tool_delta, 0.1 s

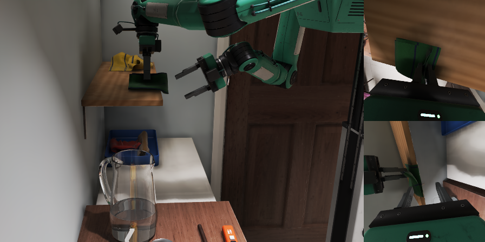R 12 265 1229, -89 45 -9, 45 89 5, 60. L -105 240 1249, 2 98 -21, -11 21 97, 12. Base. Camera 618, 1 30 96, 100 -2 0

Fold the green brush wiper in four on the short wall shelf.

R500500500 L500501501500500500517 B500500500
